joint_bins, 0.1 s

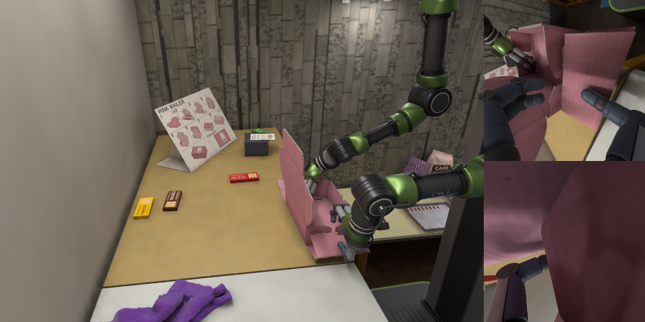R joints -6 -14 86 -46 -35 -47, 513 -188 15, 67 34 -66, -26 94 22, 0, tips 0 -8 128, 12 6 129, -12 7 129. L joints -2 -2 88 11 -82 -90, 467 76 62, 2 -77 -64, 4 64 -77, 48, tips 0 32 129, 12 -33 129, -12 -34 127. Torso joints 755. Base. Camera 809 766 643, -11 -90 -43, -99 14 -4

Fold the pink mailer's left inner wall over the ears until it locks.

128 128 128 128 128 128 0 128 128 128 128 128 128 128 128 128 119 128 132 117 123 138 95 128 128 128 128 128 128 128 128 128 128 128 128 128
